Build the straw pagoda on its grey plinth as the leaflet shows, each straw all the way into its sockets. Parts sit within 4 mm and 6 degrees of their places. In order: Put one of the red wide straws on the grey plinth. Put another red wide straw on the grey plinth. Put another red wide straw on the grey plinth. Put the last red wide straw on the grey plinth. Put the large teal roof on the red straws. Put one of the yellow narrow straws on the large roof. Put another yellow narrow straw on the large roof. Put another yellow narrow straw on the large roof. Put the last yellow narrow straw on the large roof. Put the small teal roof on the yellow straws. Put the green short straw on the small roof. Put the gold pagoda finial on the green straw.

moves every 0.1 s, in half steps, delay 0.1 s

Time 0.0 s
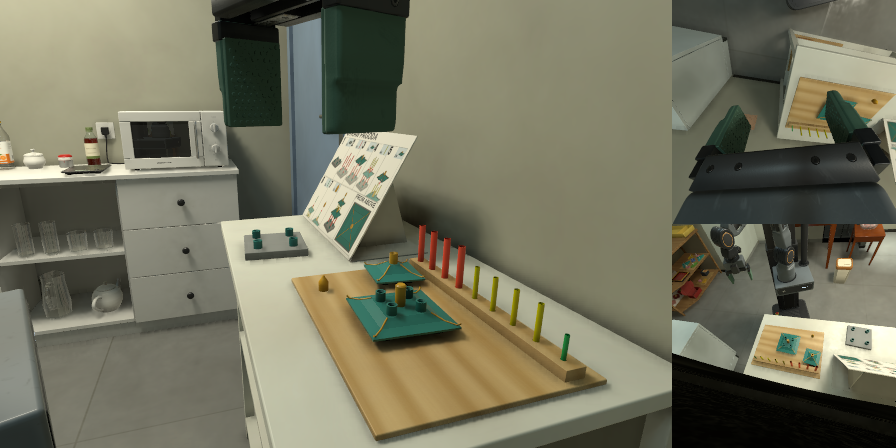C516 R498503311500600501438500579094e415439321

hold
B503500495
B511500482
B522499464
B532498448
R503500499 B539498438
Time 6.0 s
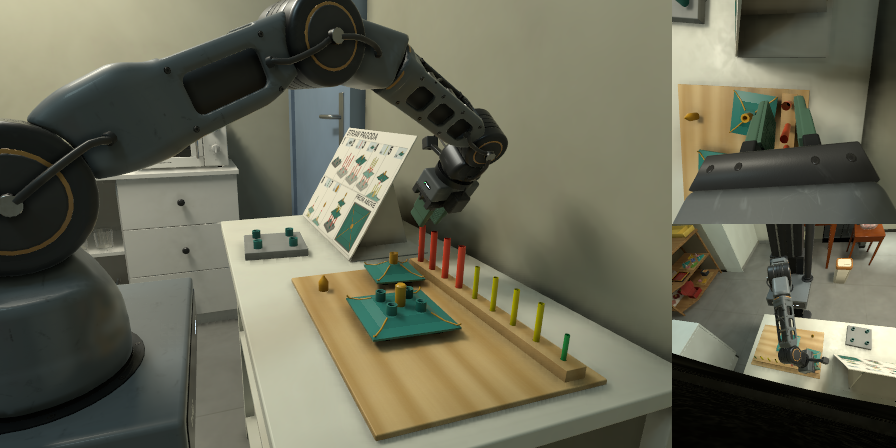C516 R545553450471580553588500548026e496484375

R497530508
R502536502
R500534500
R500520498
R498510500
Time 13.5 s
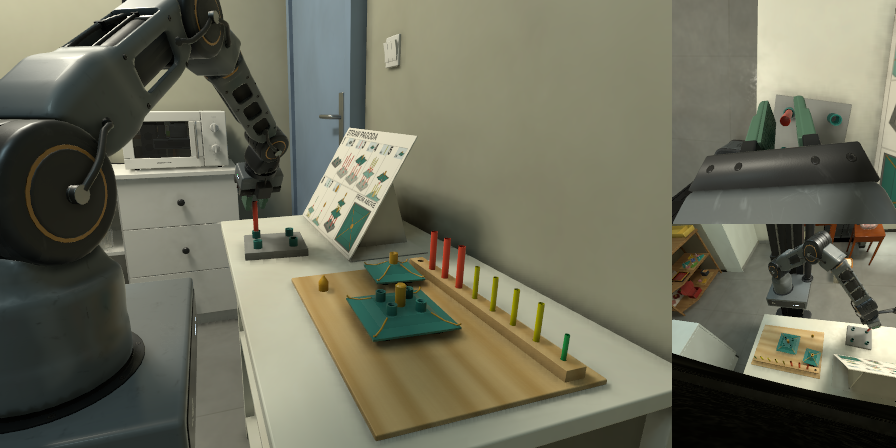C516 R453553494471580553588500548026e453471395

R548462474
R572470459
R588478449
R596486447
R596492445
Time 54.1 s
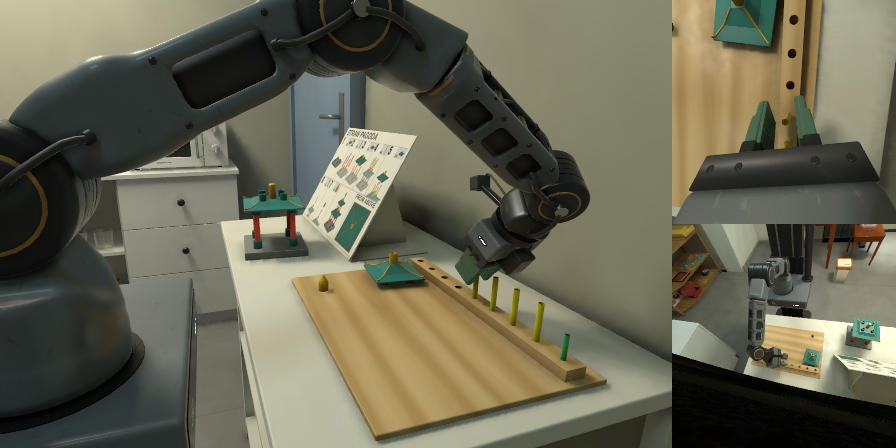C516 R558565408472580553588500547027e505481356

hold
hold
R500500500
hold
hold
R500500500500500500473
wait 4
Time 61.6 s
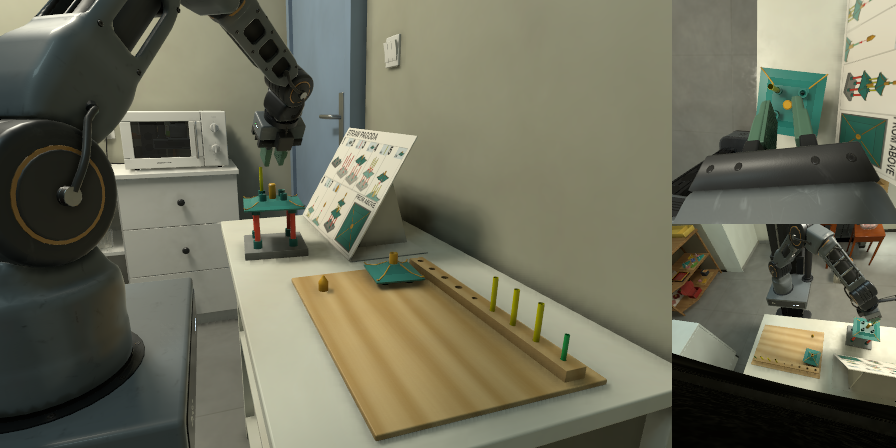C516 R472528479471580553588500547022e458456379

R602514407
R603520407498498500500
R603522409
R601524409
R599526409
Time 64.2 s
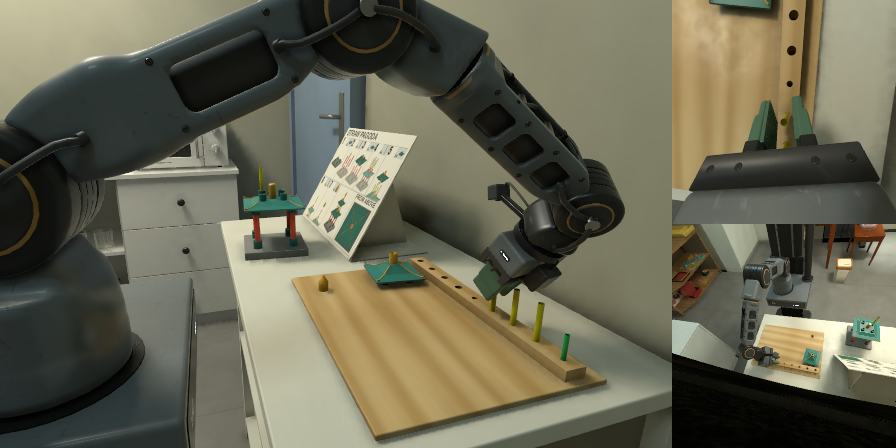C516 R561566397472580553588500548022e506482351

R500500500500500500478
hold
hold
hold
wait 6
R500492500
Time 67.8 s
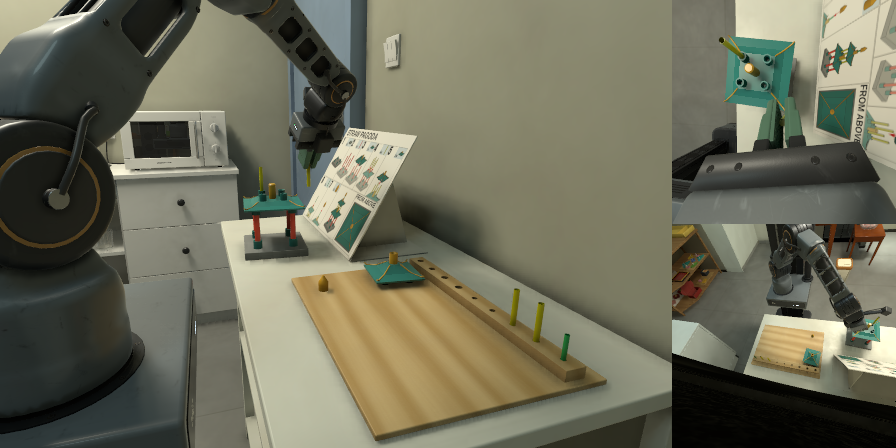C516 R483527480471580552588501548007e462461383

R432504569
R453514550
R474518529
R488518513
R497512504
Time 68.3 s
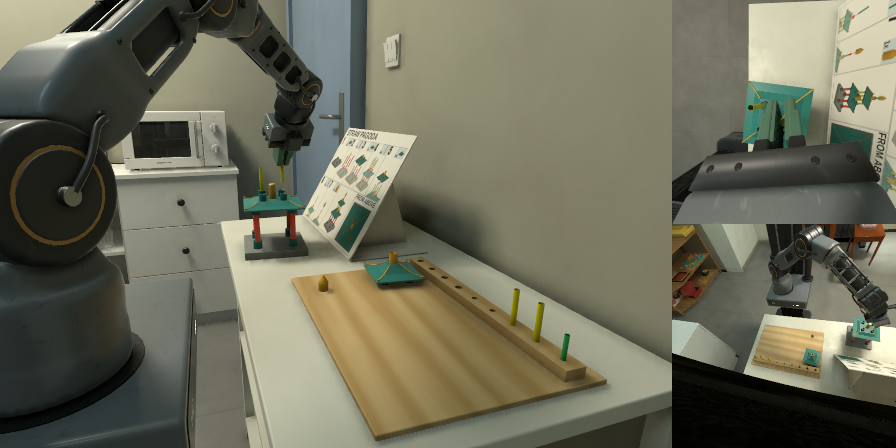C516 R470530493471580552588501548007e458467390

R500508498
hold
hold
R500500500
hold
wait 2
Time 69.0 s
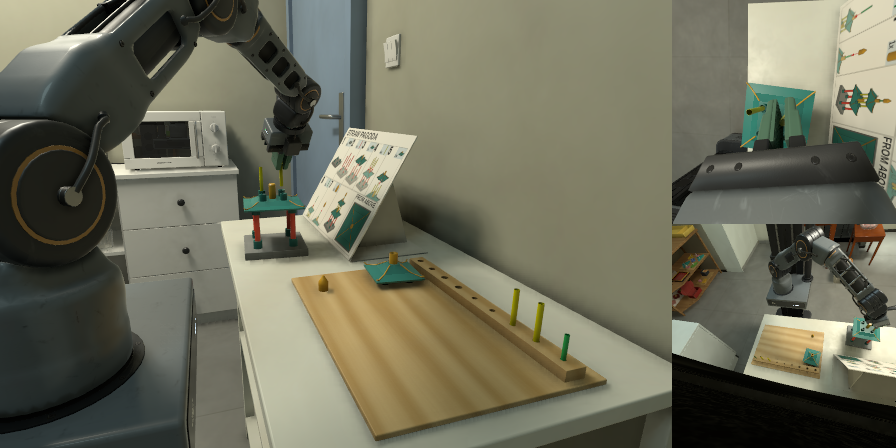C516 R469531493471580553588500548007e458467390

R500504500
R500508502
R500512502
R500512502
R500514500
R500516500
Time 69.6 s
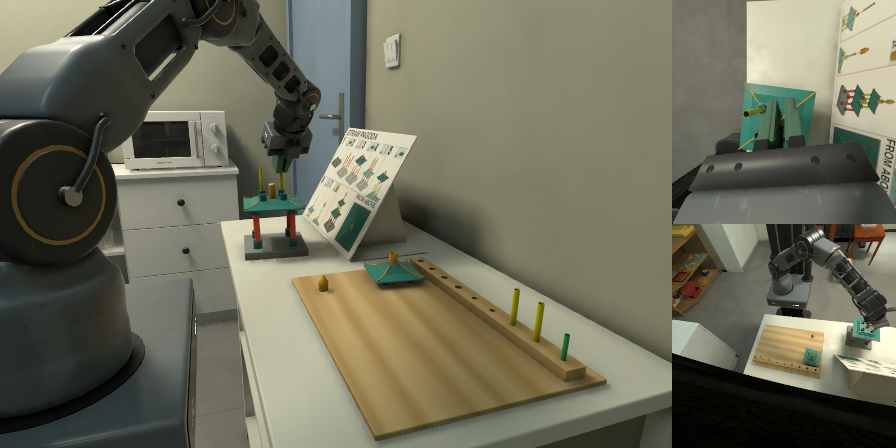C516 R469534494471580552588501548007e459468391

R500518500
R500518500
R500512498
hold
R500504500
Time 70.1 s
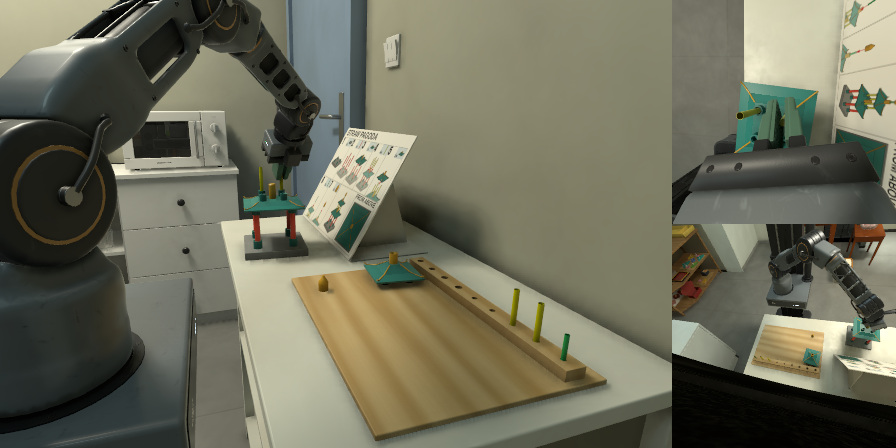C516 R469537494471580553588500548007e459469392

hold
hold
R500500500
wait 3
R500500500500500500515
hold
hold
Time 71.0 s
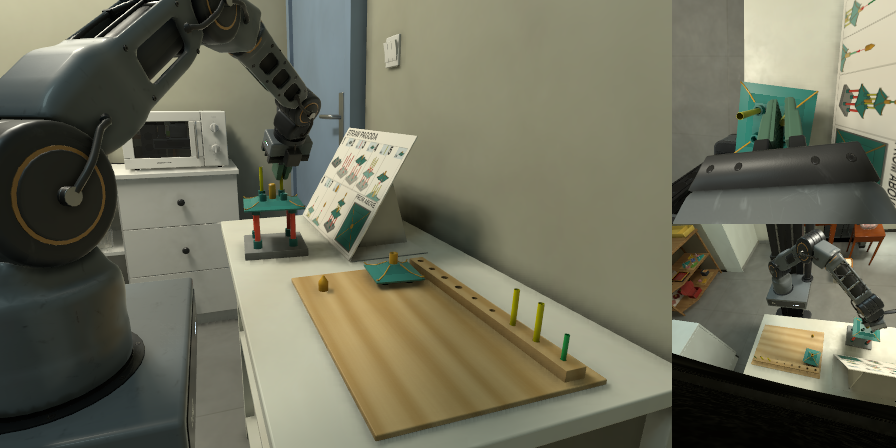C516 R469537494471580553588501548007e459469392

hold
hold
hold
hold
R500486500
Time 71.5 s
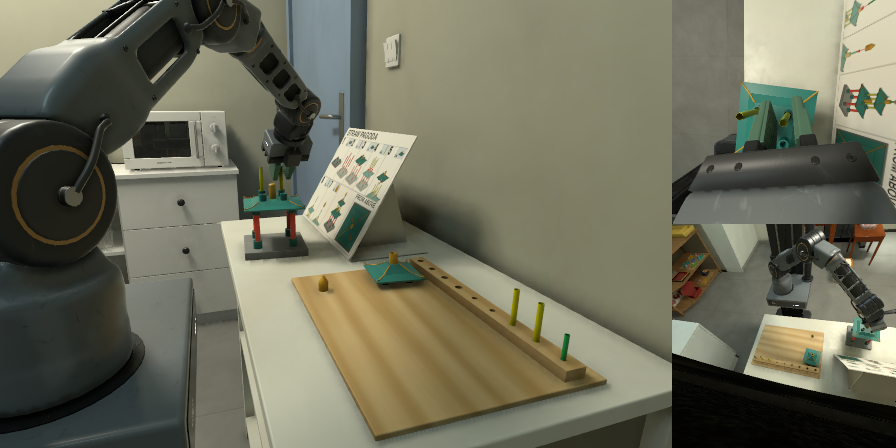C516 R469537494471580553588501548022e459469392

R500470500
R503460496
R507464491
R521470477
R536480460
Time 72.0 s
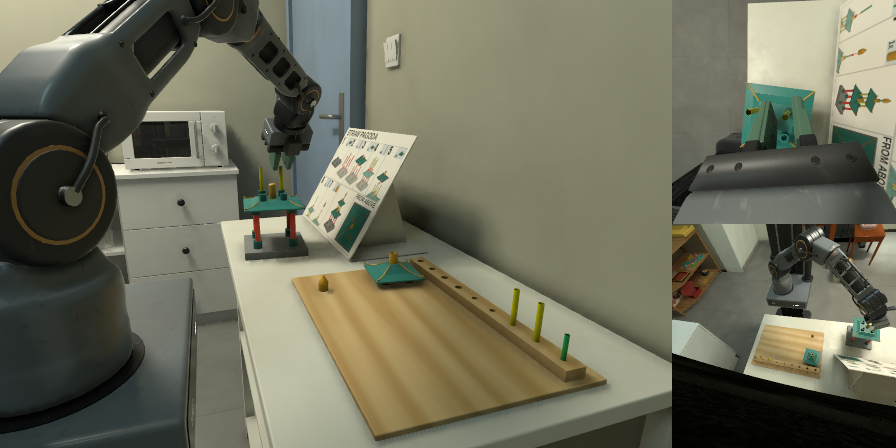C516 R470530493471580553588500548022e459466389

R555488441
R567498424
R574506415
R576510416
R576514416
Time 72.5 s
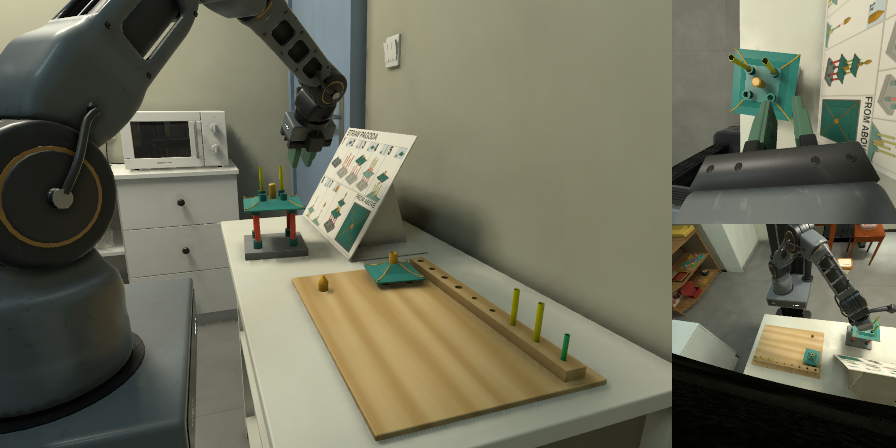C516 R486528475471580553588500548022e464458378

R576516416
R574516415
R576520416
R576520416
R576522416
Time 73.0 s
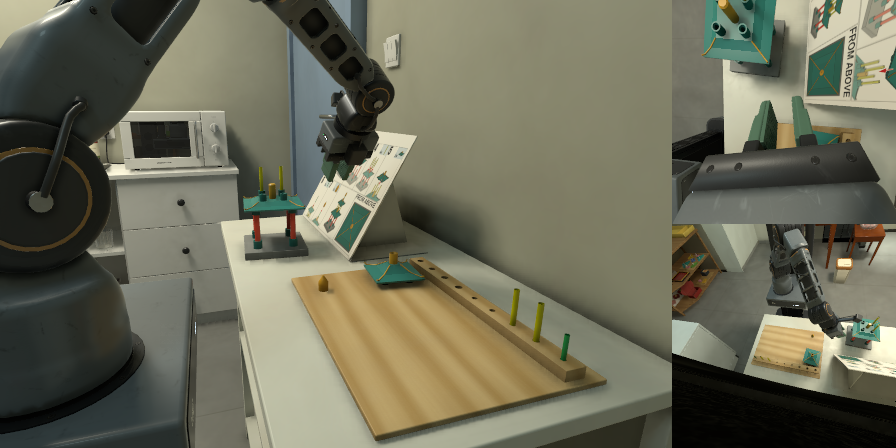C516 R506533453471580553588500548022e472455368

R574520417
R574522417
R574524419
R576524418
R574526415
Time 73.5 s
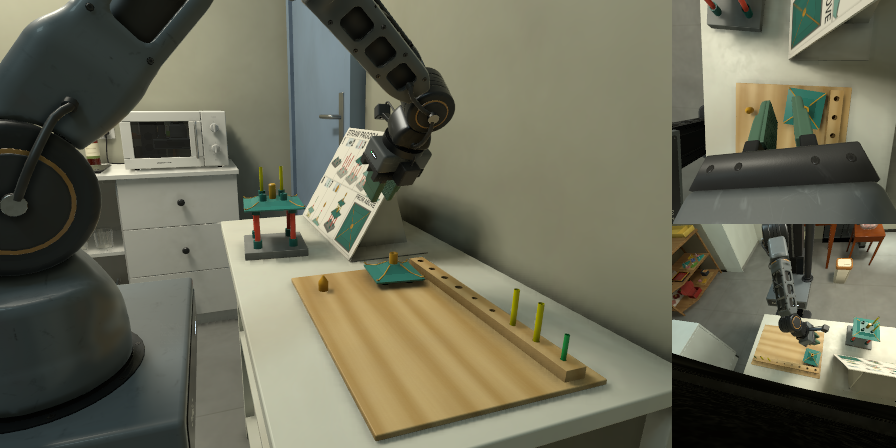C516 R525538431471580553588500548022e481457361

R574526415
R574528417
R574528419
R572530419
R572532419
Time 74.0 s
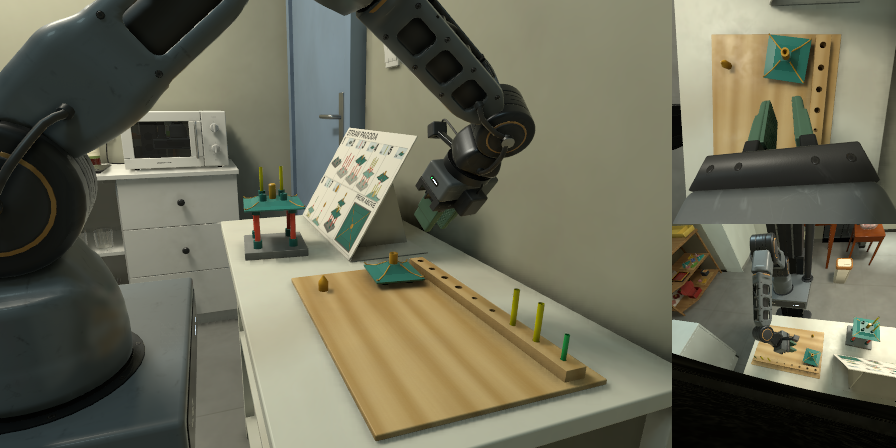C516 R545545409471580553588500548022e493464353

R571536421
R571540421
R560544431
R548548446
R528550470
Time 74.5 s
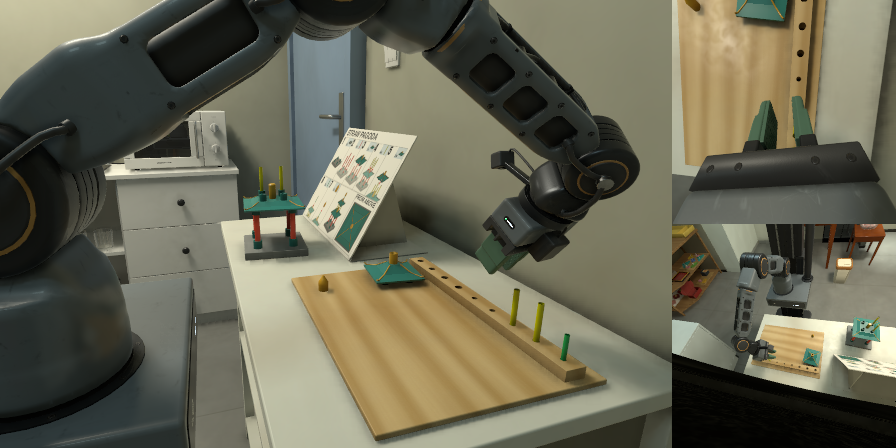C516 R562556389471580553588500548022e505477346

R512548487
R502536498
R500524500
R500514500
hold
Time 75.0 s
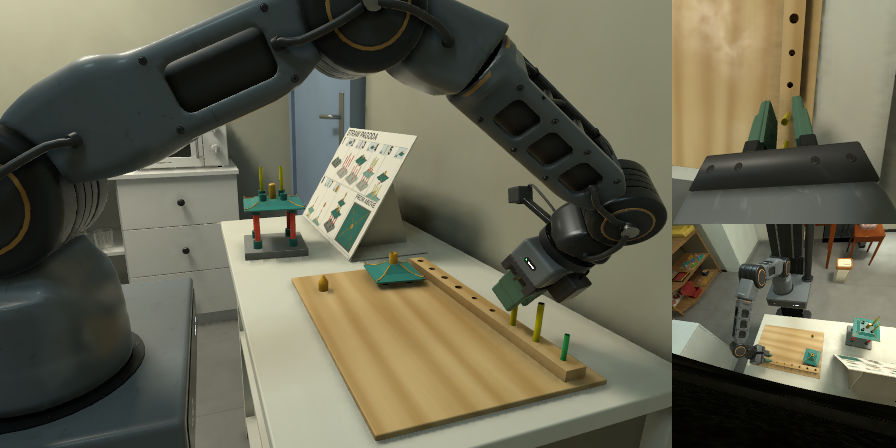C516 R565565386471580553588500548022e508482346

hold
hold
hold
R500500500500500500478
hold
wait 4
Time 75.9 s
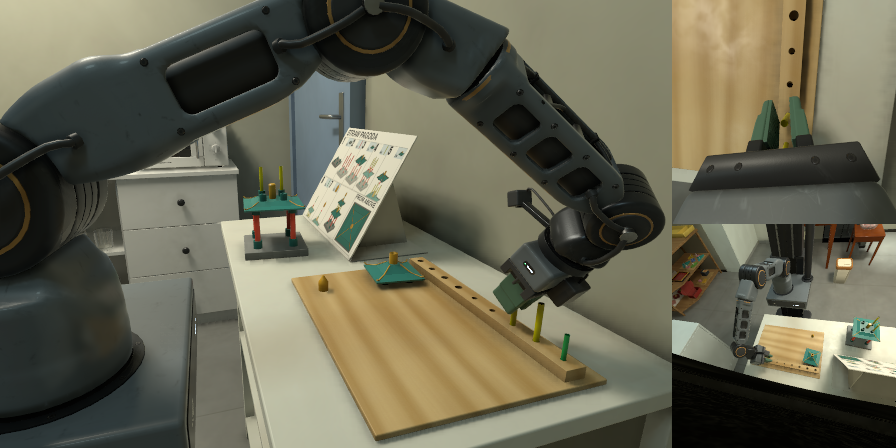C516 R565566386472580553588500548008e508483346

hold
hold
R500492500
R500476500
R498464502
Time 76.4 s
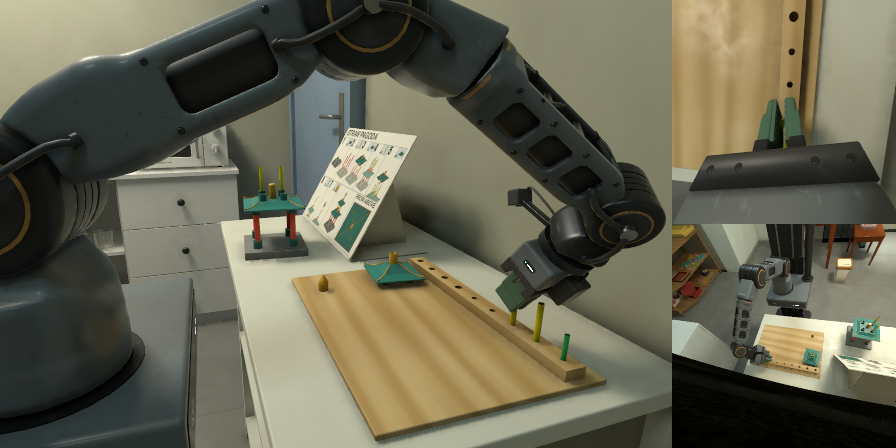C516 R565564387472580553588500548007e507481346

R493464505
R479466519
R452456544
R426446567
R410448581
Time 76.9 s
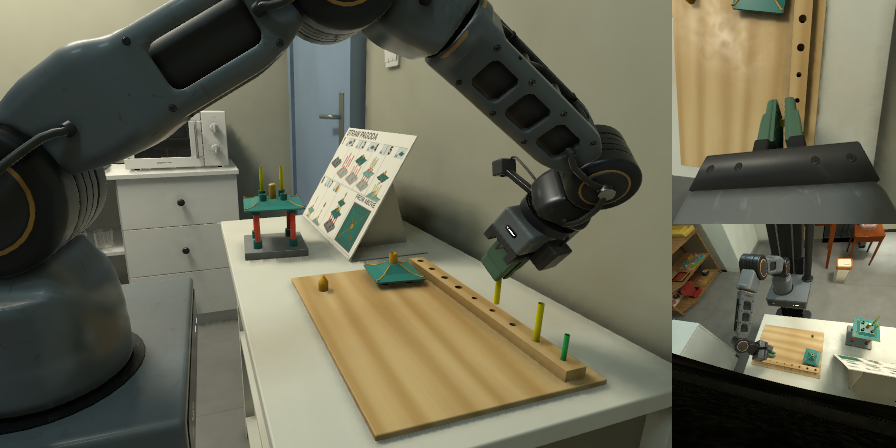C516 R556553395472580553588500547007e500470349

R405454586
R404458586
R402460585
R401464587
R403466590
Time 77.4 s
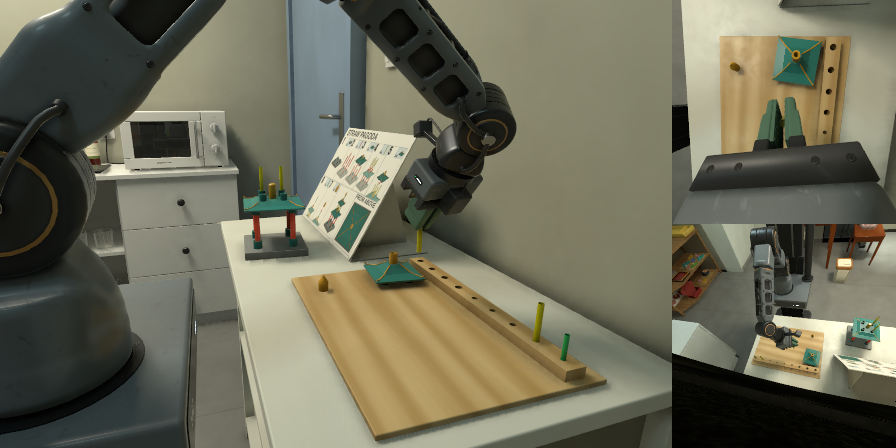C516 R530542417472580553588500548007e482456357

R403466590
R401468587
R401470587
R401472587
R399472591
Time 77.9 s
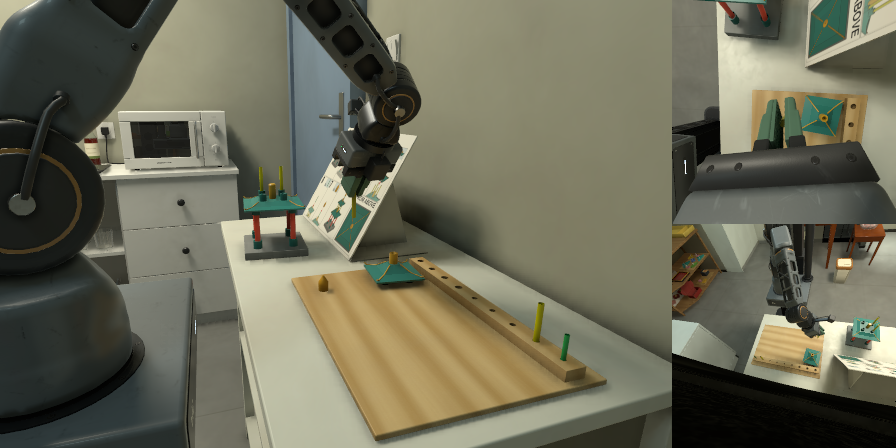C516 R504534441471580552588500548007e468450363

R401474589
R401474591
R401476591
R399480591
R399488589
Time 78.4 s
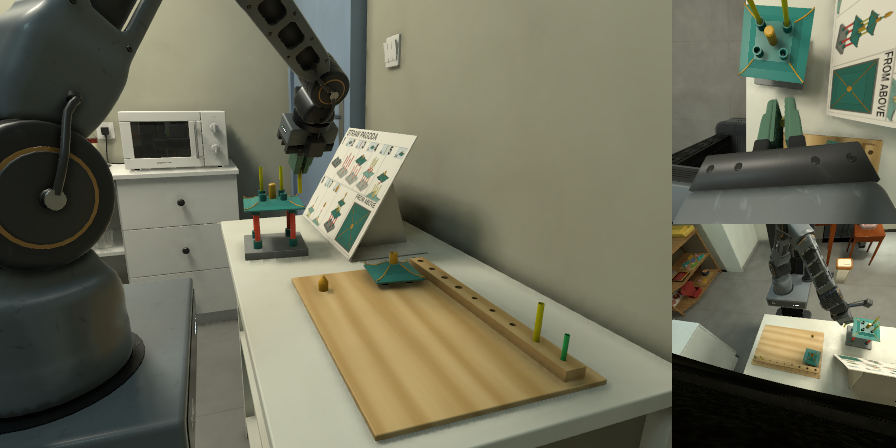C516 R478528464471580552588500548007e458451371

R401498589
R417506577
R449514550
R479516521
R497514504
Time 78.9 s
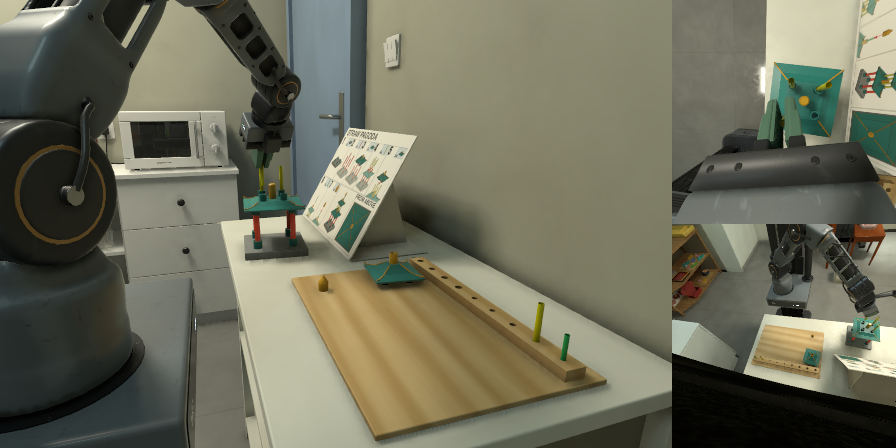C516 R461529480471580552588501548007e453455380

R500512502
R500508500
hold
hold
hold
R502502500
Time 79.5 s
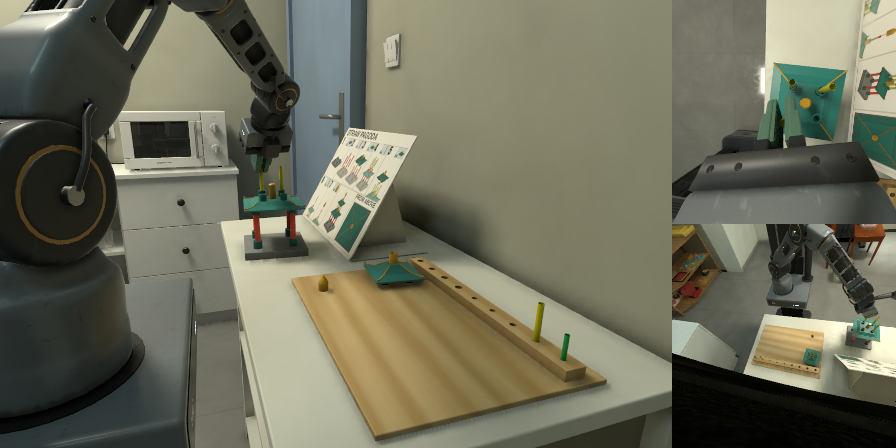C516 R460531480471580553588500548007e453456380

hold
hold
hold
R500504498
R502510498
R502512498
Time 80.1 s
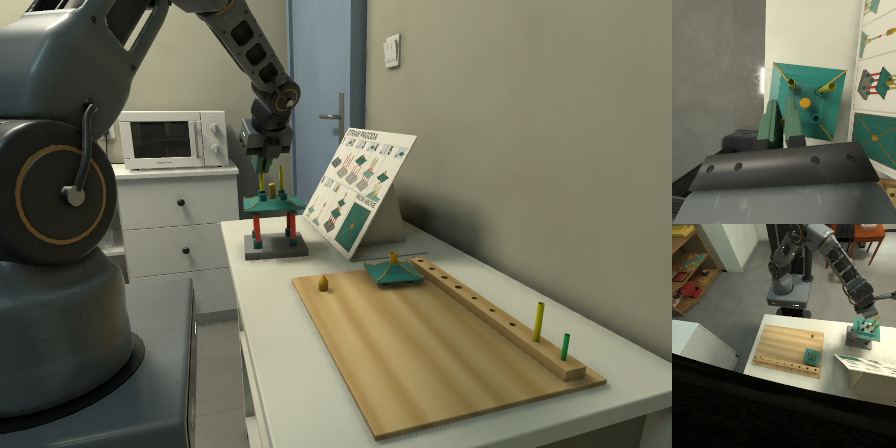C516 R461532480471580553588500548007e453456381

R502514498
R500514500
R500516500
R500518500
R500520498
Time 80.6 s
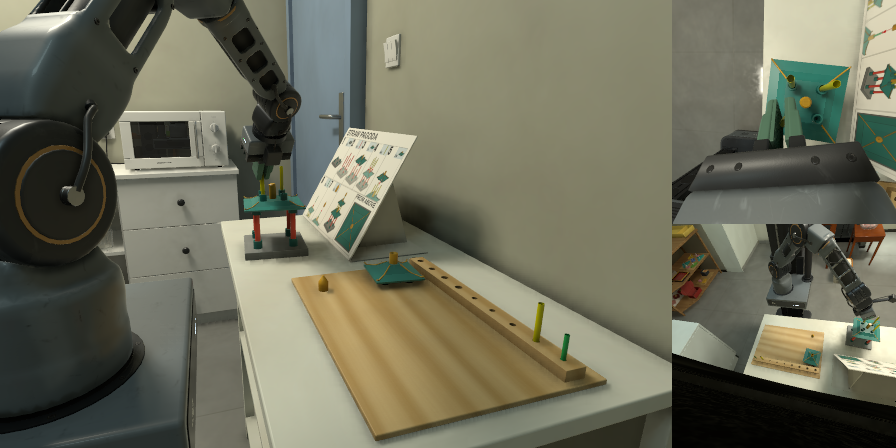C516 R461536480471580553588501548007e454457382

hold
R500504500
hold
hold
R500500500
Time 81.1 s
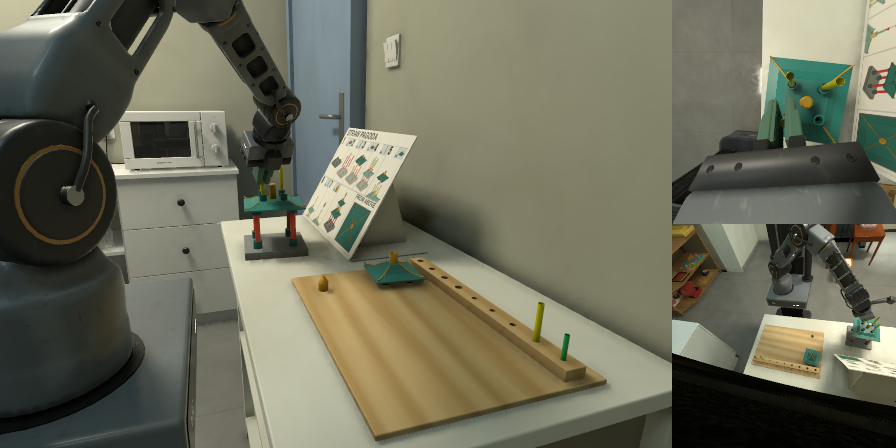C516 R461537480471580553588500548007e454458382

hold
hold
hold
R500500500500500500515
hold
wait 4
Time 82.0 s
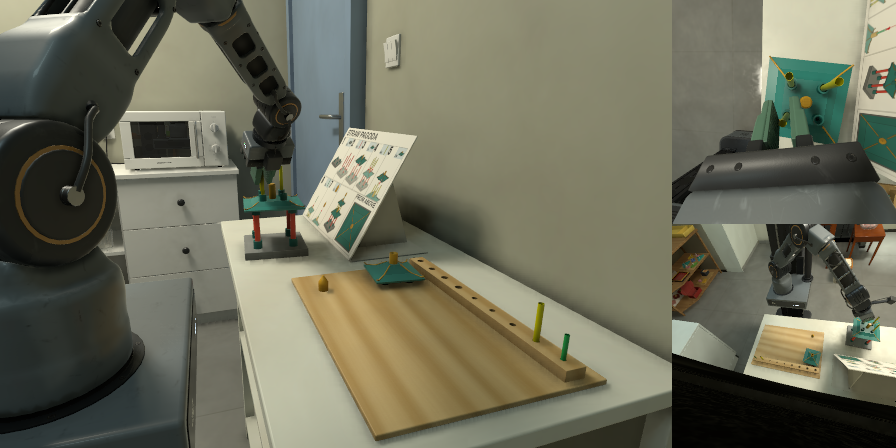C516 R461537480471580553588500548022e454458382

hold
R500486500
R500470500
R502462498
R507464495
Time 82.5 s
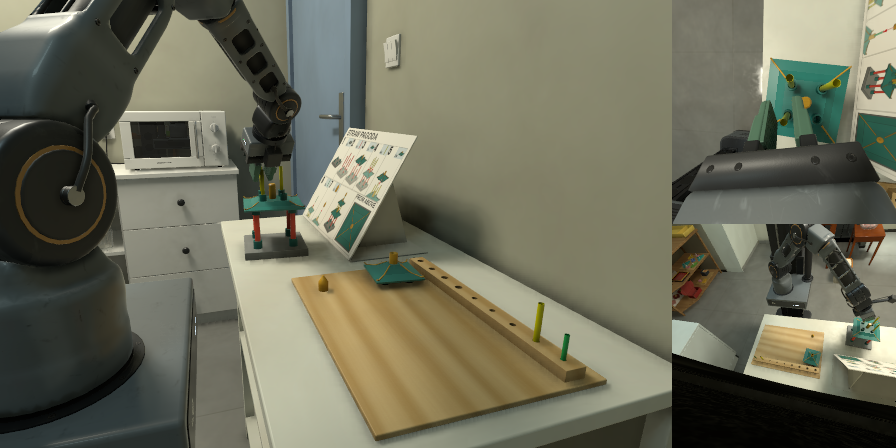C516 R461533480471580553588500548022e454456381

R517472482
R531480468
R558490445
R583498423
R595504408
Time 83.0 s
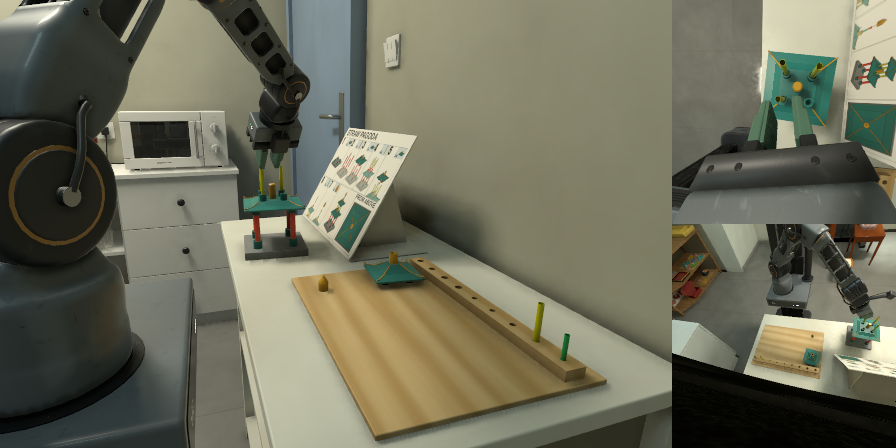C516 R470528471471580553588500548022e457452373

R596510406
R595516408
R598518406
R598520406
R598522406
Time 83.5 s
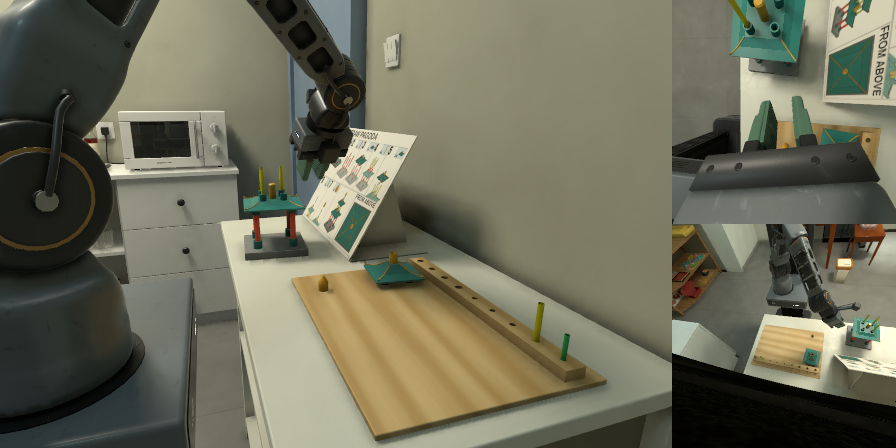C516 R495531447471580553588500548022e465449363

R595526408
R598526406
R597526408
R598526406
R596530406
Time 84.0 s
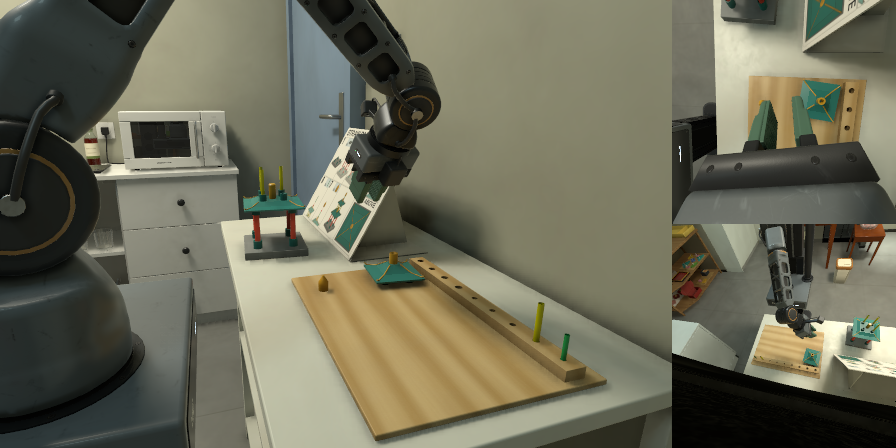C516 R520537423471580553588500548022e477452356

R595530408
R597532408
R595532410
R595536408
R593538408
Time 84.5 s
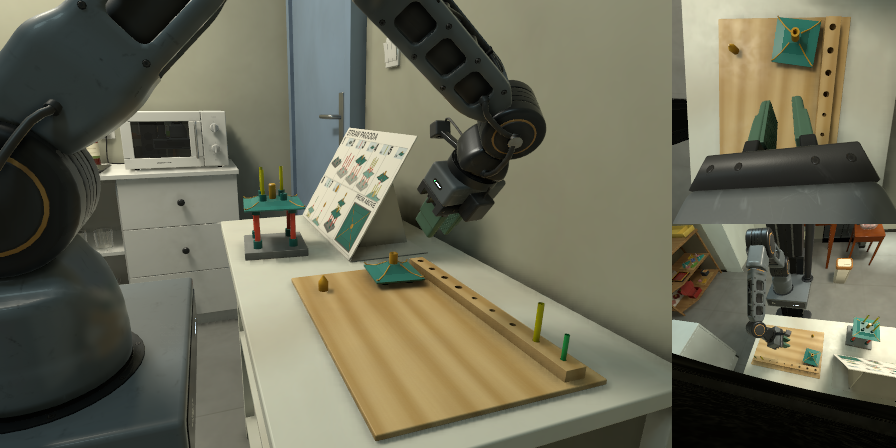C516 R545545399471580553588500548022e493462349

R593542410
R591548413
R572548431
R549546454
R525546477
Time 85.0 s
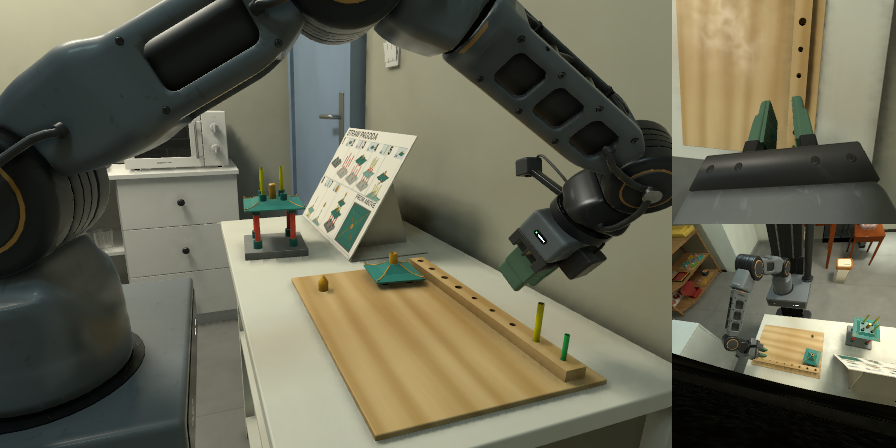C516 R566556378471580553588500548022e507479341

R509546491
R502536500
R500526502
R500514500
hold
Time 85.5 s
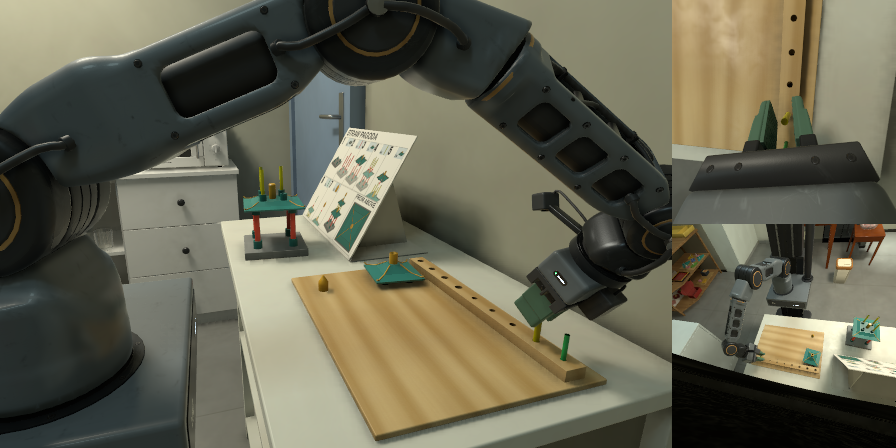C516 R568565376471580553588500548022e509484340

hold
hold
hold
R500500500500500500478
hold
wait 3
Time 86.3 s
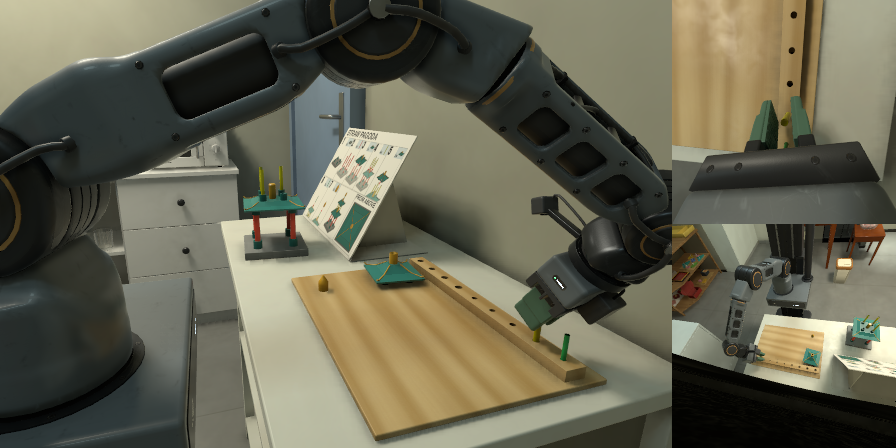C516 R568566376472580553588500548010e509484340

hold
hold
hold
R500494500
R500476502
R497464504
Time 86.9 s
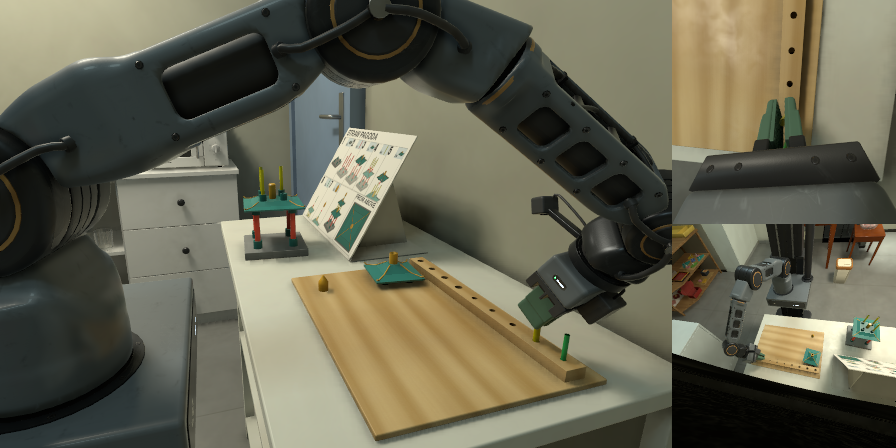C516 R568565376472580553588500548007e509483340

R493464507
R481464522
R457456549
R433448576
R417448592
